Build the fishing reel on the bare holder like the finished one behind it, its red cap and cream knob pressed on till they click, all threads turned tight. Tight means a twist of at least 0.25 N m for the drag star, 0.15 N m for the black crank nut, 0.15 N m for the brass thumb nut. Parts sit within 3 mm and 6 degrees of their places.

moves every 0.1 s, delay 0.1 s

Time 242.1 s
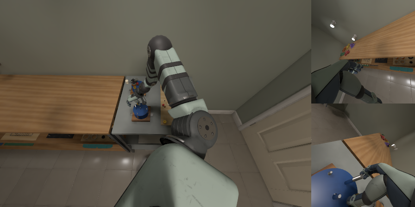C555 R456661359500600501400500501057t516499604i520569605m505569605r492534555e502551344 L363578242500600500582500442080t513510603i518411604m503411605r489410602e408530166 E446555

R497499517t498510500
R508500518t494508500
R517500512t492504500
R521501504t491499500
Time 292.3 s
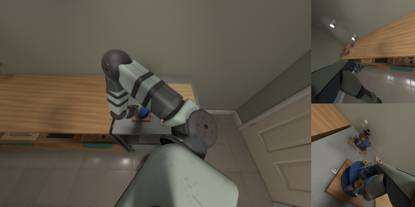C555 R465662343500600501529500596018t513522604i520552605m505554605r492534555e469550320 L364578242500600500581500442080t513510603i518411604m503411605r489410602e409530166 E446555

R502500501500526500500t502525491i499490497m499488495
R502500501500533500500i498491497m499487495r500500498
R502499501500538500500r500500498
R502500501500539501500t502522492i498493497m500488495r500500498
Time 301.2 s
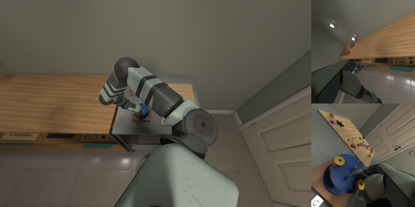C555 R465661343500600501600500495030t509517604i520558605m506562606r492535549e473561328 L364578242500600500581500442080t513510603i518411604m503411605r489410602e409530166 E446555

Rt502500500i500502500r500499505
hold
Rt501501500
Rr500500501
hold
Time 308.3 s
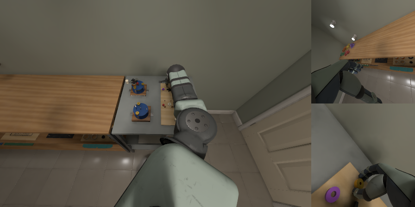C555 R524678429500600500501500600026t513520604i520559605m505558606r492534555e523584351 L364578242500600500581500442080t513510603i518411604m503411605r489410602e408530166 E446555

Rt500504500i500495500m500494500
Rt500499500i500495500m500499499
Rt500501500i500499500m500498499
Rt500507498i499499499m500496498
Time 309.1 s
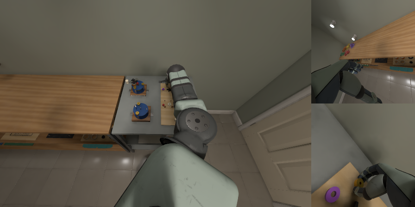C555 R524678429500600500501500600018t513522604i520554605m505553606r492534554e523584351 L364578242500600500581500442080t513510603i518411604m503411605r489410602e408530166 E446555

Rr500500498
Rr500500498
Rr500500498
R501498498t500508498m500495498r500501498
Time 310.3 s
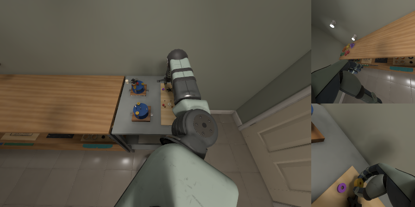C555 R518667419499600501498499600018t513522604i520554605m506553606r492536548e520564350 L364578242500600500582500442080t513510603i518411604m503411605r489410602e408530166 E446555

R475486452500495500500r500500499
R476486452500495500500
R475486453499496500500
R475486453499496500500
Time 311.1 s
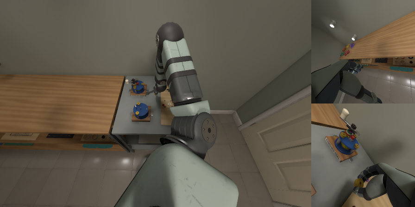C555 R497656381499600501485499599018t513522604i520553605m506553606r492536547e509540341 L364578242500600500582500442080t513510603i518411604m503411605r489410602e408530166 E446555

R475493453499496500500
R475496454499495500500
R478501459500496500500
R483505466500497500500
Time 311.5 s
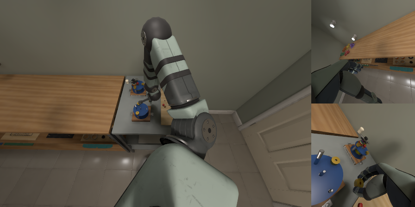C555 R486653362499600501479499598018t513522604i520553605m506553606r492536547e497536335 L364578242500600500582500442080t513510603i518411604m503411605r489410602e408530166 E446555

R489507479500498500500
R495508490
R499506497
hold
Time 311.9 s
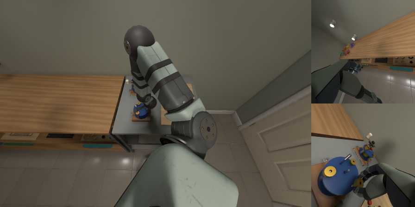C555 R481655352499600501476499597018t513522604i520553605m506553606r492536547e486540331 L364578242500600500582500442080t513510603i518411604m503411605r489410602e409530167 E446555

hold
hold
hold
hold
R501499501
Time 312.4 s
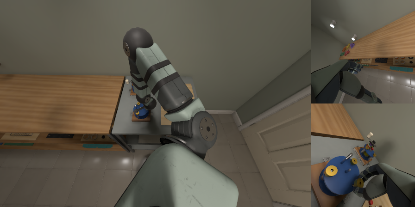C555 R481656352499600501476499597018t513522604i520553605m506553606r492536547e486540330 L364578242500600500581500442080t513510603i518411604m503411605r489410602e409530166 E446555

R502499501
R502500501
hold
hold
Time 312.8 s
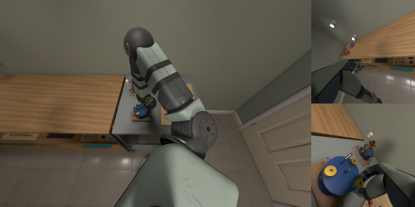C555 R481656352499600501476499597018t513522604i520553605m506553606r492536547e486540331 L364578242500600500581500442080t513510603i518411604m503411605r489410602e409530166 E446555

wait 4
R501501499500500498500
R501502499500500497500
R501504499t501509498m499494498
R501505499
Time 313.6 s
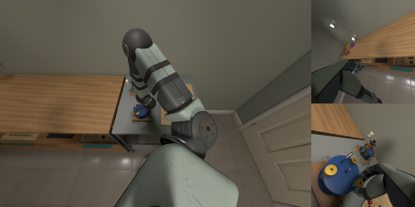C555 R481657352502600501476500597018t513522604i520553605m506553606r492536547e484541330 L364578242500600500581500442080t513510603i518411604m503411605r489410602e409530166 E446555

R501506500
R501505500
R501505500
R501505499
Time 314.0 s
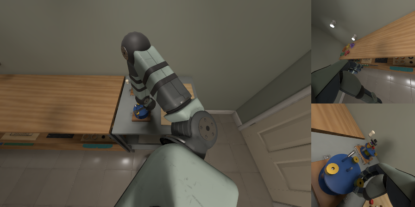C555 R481659352502600501476500597017t513522604i520553605m505552606r492536547e483543331 L364578242500600500581500442080t513510603i518411604m503411605r489410602e409530166 E446555

R501503499
hold
hold
R500500500t500504499i499498500m500498499
R500500502t500499500i500499500m500499500
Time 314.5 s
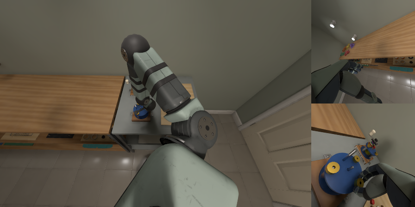C555 R481660352502600501476500597017t513523604i520554605m505552606r492536547e483545331 L364578242500600500581500442080t513510603i518411604m503411605r489410602e409530166 E446555

R499500504500500501500i500501500m500501500
R499499505
R499499505500500502500t500501500i500502500m500502500
R500499505t501501500i500502500m500502500
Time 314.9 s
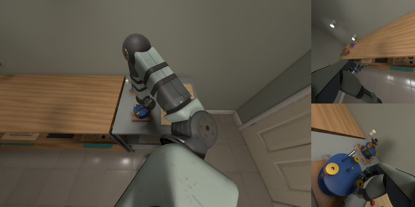C555 R481660353501600500476500597022t513519605i520554605m505553606r492536547e484544332 L364578242500600500582500442080t513510603i518411604m503411605r489410602e409530167 E446555

R500499506t501499499i500505500m500505500
R499499506501500501500t501496499i500509500m500511500r500499504
Rt501494499i500511500m500513499
Rt501495499i500509500m501510499r500499504
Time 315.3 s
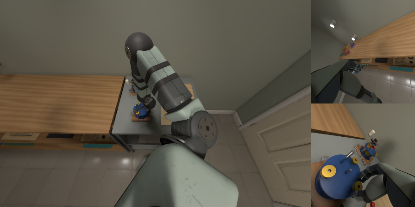C555 R480660355500600500476500597035t512512605i520560605m505558606r492536548e485544333 L364578242500600500581500442080t513510603i518411604m503411605r489410602e408530167 E446555

Rr500499504
Rr500499504
R500499500t500500501
R495499503t500502501r500500502
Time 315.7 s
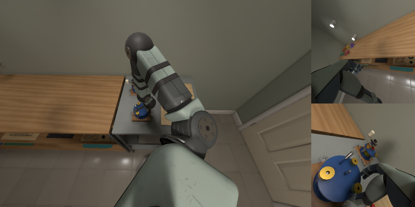C555 R480660355499600501476499597049t513507604i520568605m505568605r492534553e486544333 L364578242500600500581500442080t513510603i518411604m503411605r489410602e409530166 E446555

R489500506
R488500511t500503500
R493500515t499505500
R502499517t499506500
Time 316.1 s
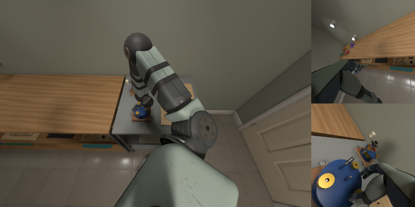C555 R476660358499600501476499597051t513504604i520568605m506568605r492534555e485544332 L364578242500600500582500442080t513510603i518411604m503411605r489410602e409530167 E446555

R512499516t498507500
R519500508t496505500
R522501498t493504500
R517501488t493500500
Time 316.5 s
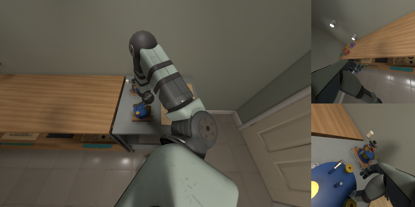C555 R479660363499600501476499597044t517512604i520568605m506568605r492534555e490543335 L364578242500600500581500442080t513510603i518411604m503411605r489410602e409530166 E446555

R510501482t494496500
R499500481t497493500
R491500484t500491500
R485500492t503493500
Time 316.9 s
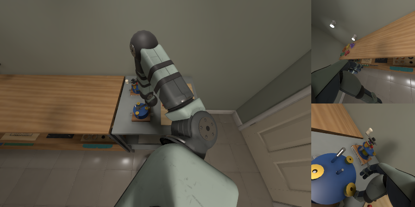C555 R482660359499600501476499597040t508516604i520568605m506568605r492534555e488544334 L364578242500600500582500442080t513510603i518411604m503411605r489410602e408530166 E446555

R483500500t506495500
R486500509t508499501
R492499515t509504501
R502499518t506507500
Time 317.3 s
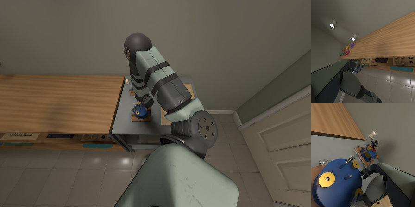C555 R476661358500600501476499597054t510501604i520568605m506568605r492534555e485544333 L364578242500600500581500442080t513510603i518411604m503411605r489410602e409530167 E446555

R511500516t502509500
R519501507t499507500
R521500498t495505500
R518500488t493501500e507501505
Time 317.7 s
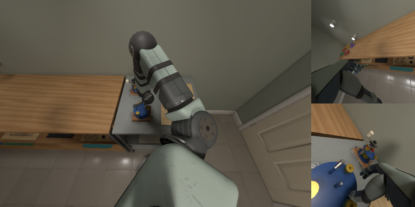C555 R479660363499600501476499597045t520511604i520568605m506568605r492534555e489544335 L364578242500600500581500442080t513510603i518411604m503411605r489410602e409530166 E446555

R510501482t491496500
R500501480t493490501
R492501482t497486501
R485501490t501486501
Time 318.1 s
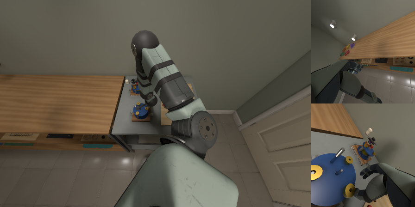C555 R482660359499600501476499597037t509518603i520568605m506568605r492534555e489544335 L364578242500600500581500442080t513510603i518411604m503411605r489410602e408530166 E446555

R482500498t506490501
R485500508t508496501
R492500515t509502501
R503500517t505505500
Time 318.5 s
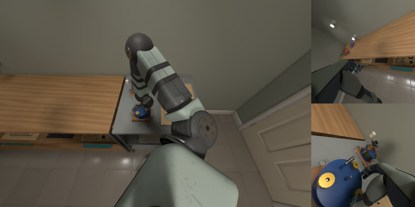C555 R476661358499600501476499597055t510500604i520568605m506568605r492534555e486545333 L364578242500600500582500442080t513510603i518411604m503411605r489410602e409530167 E446555

R512499515t502507500
R518499507t498508500
R522500498t494507500
R518501488t491503500
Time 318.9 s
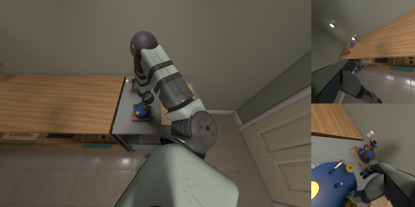C555 R478661363499600501477499597048t522508604i520568605m506568605r492534555e490544335 L364578242500600500581500442080t513510603i518411604m503411605r489410602e409530166 E446555

R511502481t489497500
R501502479499499500500t491490501
R492501481t495486501
R485500490t500486501
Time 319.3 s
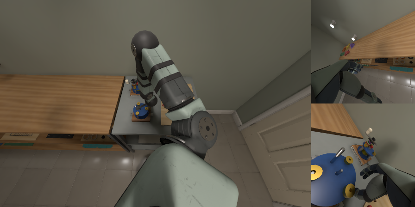C555 R482661359499600501476499597037t509518603i520568605m506568605r492534555e489544335 L364578242500600500581500442080t513510603i518411604m503411605r489410602e408530166 E446555

R482500498t505490500
R485500508t508496501
R491500515t509502501
R502500518t507506501
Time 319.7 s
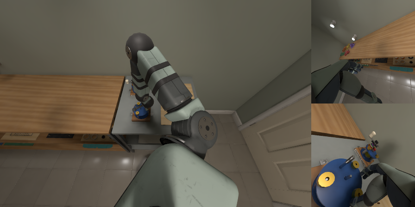C555 R476661358499600500476499597056t508500604i520568605m506568605r492534555e486545334 L363578242500600500582500442080t513510603i518411604m503411605r489410602e409530167 E446555

R511500516t503509500
R518500508t499511500
R522500498t494510500
R519501488t491505500
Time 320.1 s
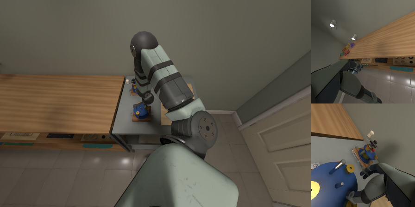C555 R478661363498600501476499597049t522507604i520568605m506568605r492534555e490544336 L364578242500600500581500442080t513510603i518411604m503411605r489410602e409530166 E446555

R511501481t489498500
R502501478t490491501
R494501479t494486501
R492501485t499485501
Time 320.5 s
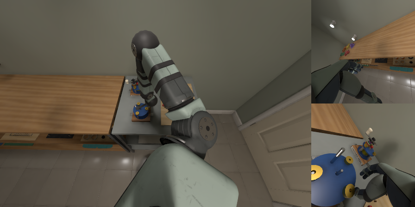C555 R482661358499600501476499597035t509520603i520568605m506568605r492534555e489544335 L364578242500600500581500442080t513510603i518411604m503411605r489410602e408530165 E446555

Rt504489501
Rt505495500
Rt504502500
Rt503505500
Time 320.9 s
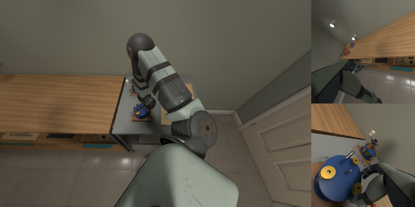C555 R480661356499600501476499597051t509505604i520568605m506568605r492534555e487545334 L364578242500600500582500442080t513510603i518411604m503411605r489410602e409530167 E446555

hold
R502499499
hold
Rt501502500
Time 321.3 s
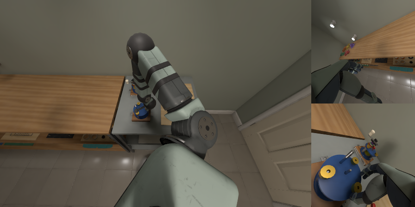C555 R480661355499600501476499597047t512508604i520568605m506568605r492534555e486545334 L364578242500600500581500442080t513510603i518411604m503411605r489410602e408530166 E446555

R501500500t501502500
hold
Rt501503500
R497500501
R490500505
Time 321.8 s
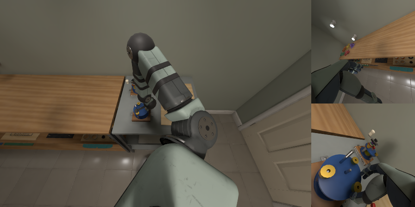C555 R480661355499600501476499597047t513509604i520568605m506568605r492534555e487545334 L364578242500600500581500442080t513510603i518411604m503411605r489410602e409530166 E446555

R487499510
R490499515t501505500
R497499518t500507500
R507500518t498508500
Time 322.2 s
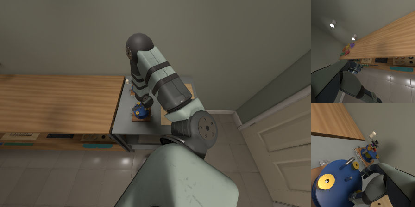C555 R476661359499600500476499597050t515506604i520568605m506568605r492534555e486545334 L364578242500600500581500442080t513510603i518411604m503411605r489410602e409530167 E446555

R516500511t497506500
R522500503t495505500
R519500493t495501500
R511500485t496497500
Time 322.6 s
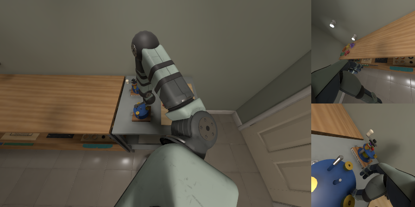C555 R480661363499600501476499597040t515516604i520568605m506568605r492534555e491544336 L364578242500600500581500442080t513510603i518411604m503411605r489410602e409530166 E446555

R502499482t499495500
R494499482t501495500
R492500485t502494500
R494500492t505495500
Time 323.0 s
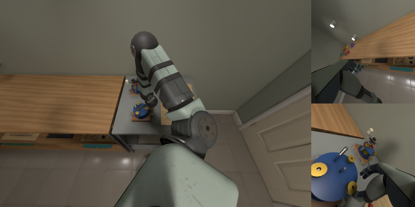C555 R482661357499600501476499597042t508514604i520568605m506568605r492534555e488545335 L364578242500600500582500442080t513510603i518411604m503411605r489410602e408530166 E446555

Rt505497500
R500499500t502500500
hold
R501500498500494500500t500505500i500496500m500497500
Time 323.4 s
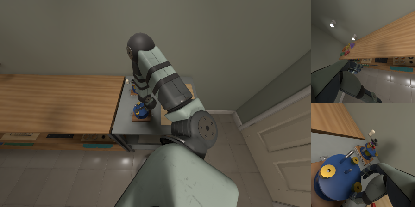C555 R481661355499600501476499597047t513508604i520568605m506568605r492534555e487545334 L364578242500600500581500442080t513510603i518411604m503411605r489410602e409530166 E446555

R501501494500483500500t500506500i500495500m500495500
R502501493499474500500i500495500
R503500494499471500500t499504500i500497500m500496500
R503499496500470500500t500509499i499496499m500496499r500500499
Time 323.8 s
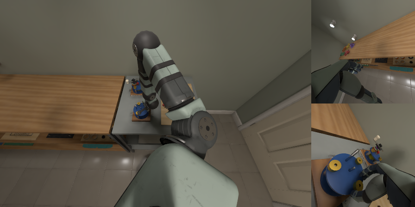C555 R481662354500600500456500590038t513513604i520564605m506564605r492534555e493544338 L364578242500600500581500442080t513510603i518411604m503411605r489410602e409530166 E446555

R502499497501470501500t499500500i500499500m500500501r500499500
R501499497500463501500t500503500i500499500m500499500r500499500
R500499498500453500500t500498501i500501501m500501501r500500501
R500499499500446501500
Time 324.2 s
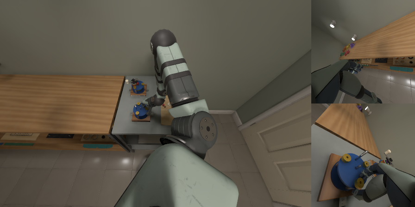C555 R481662352500600500421500562032t513517604i520562605m506562605r492533555e506546344 L364578242500600500581500442080t513510603i518411604m503411605r489410602e408530166 E446555

R501499499500443501500
R501499498500442501500
R500499498500441500500
R501500498500448500500
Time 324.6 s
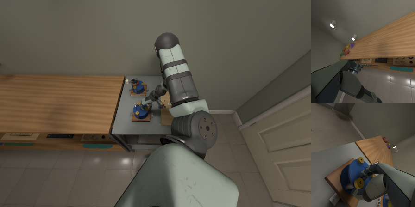C555 R481661352499600501401499486033t513516605i520562606m505562605r492534556e507550345 L363578242500600500581500442080t513510603i518411604m503411605r489410602e408530166 E446555

R501500498500459500500
R501499498499474500500
hold
R501499498500498500500
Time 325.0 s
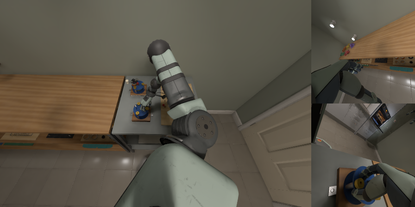C555 R481661352499600501427500432033t513516605i520562606m505562606r492534556e502555345 L364578242500600500581500442080t513510603i518411604m503411605r489410602e409530166 E446555

hold
hold
Rt500505500i500496500m500496500
Rt500506500i500492500m500492500
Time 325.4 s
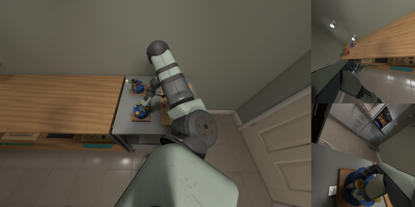C555 R481661352499600501428500431033t513517605i520562606m505562606r492534556e501555345 L364578242500600500582500442080t513510603i518411604m503411605r489410602e408530166 E446555

Rt500506500i500494500m500494500
R501500499500501500500t500505500i500494500m500494500
Rt500501500i500499500m500499500
R501499499500502500500t500507498i500496499m500496498r500500499
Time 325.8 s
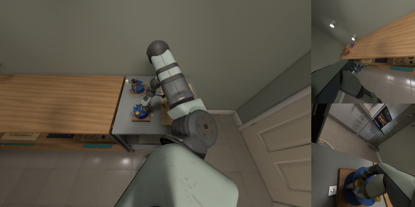C555 R481661352499600501427500431020t513522605i520555606m505555606r492534556e501555345 L364578242500600500581500442080t513510603i518411604m503411605r489410602e408530166 E446555

R501499499500509500500t501515495i499493498m499493497r500500497
R501499499500519500500t502522492i499490496m499490495
R500499499500530500500m499489495r500500497
R500499500500538500500t503521492i498490496m500488495r500500498
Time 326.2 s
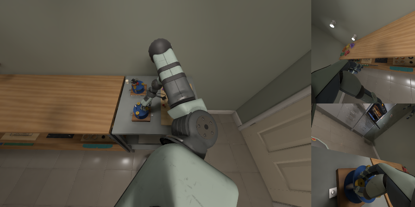C555 R482662352500600500416500446016t513525604i520552605m505554605r492534553e503554345 L364578242500600500581500442080t513510603i518411604m503411605r489410602e409530166 E446555

R500498500500542500500i498490497r500500498
R500499500501543500500r500500498
R500499500501543500500r500500498
R500499500500543500500
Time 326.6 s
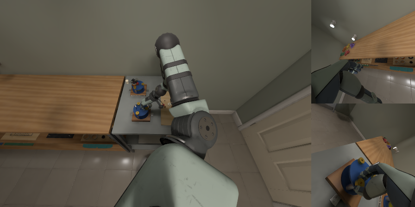C555 R481662352500600500400500504016t513525604i520553605m506554605r492534551e509549346 L364578242500600500582500442080t513510603i518411604m503411605r489410602e408530166 E446555

R500499500500543500500t502521492r500500498
R501499500501542500500
R501499500501538500500
R501499500500535499500r500501499
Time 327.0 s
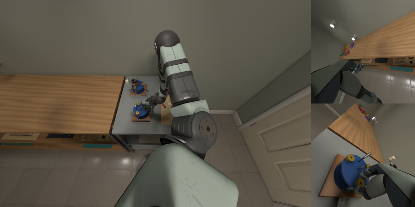C555 R481662352499600500420499560016t513525604i520553605m506554605r492534549e508547344 L364578242500600500581500442080t513510603i518411604m503411605r489410602e408530166 E446555

R501499500500533499500
R502499500500531500500
R502499500500529500500
R502499500500530500500r500501499
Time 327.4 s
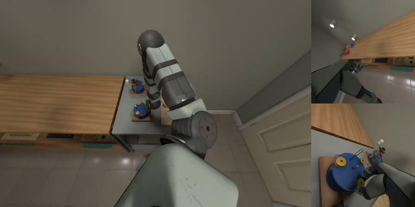C555 R481662352499600500455500589016t513525604i520552605m506554605r492535548e495544338 L364578242500600500582500442080t513510603i518411604m503411605r489410602e409530166 E446555

R502499501500533500500
R502498501501535500500t502523491i498488496m499487495
R502498501501538500500
R503499501501542500500
